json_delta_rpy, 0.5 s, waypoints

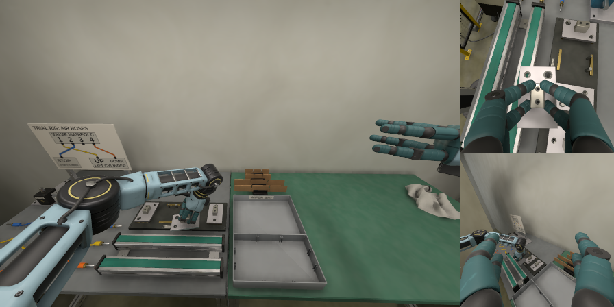R 467 -291 1386, 57 82 -7, 80 -57 -18, 112, tips 19 -66 131, 19 66 131, -19 66 131, -19 -66 131. L 528 215 989, -12 50 -86, 98 22 -1, 5, tips 18 11 128, 19 -10 129, -19 -15 130, -19 16 130. Base. Camera 145 5 1516, 86 7 -51, 8 -100 0

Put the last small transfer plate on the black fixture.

{"right": {"position": {"x": -0.4, "y": 0.2, "z": 0.2}, "rotation": {"roll": -0.1, "pitch": 0.0, "yaw": 0.0}}, "left": {"position": {"x": 36.5, "y": 49.9, "z": -1.9}, "rotation": {"roll": 0.1, "pitch": -0.3, "yaw": -39.2}, "grip": 0.00, "thumb": {"thumb_x": 0.0, "thumb_y": -17.0, "thumb_z": -9.0}, "index": {"index_x": 0.0, "index_y": 27.9, "index_z": -18.0}, "middle": {"middle_x": 0.0, "middle_y": 32.9, "middle_z": -19.0}, "ring": {"ring_x": 0.0, "ring_y": -32.9, "ring_z": -19.0}}, "base": {"forward": -0.1, "left": 0.1, "turn_left": 0.0}}
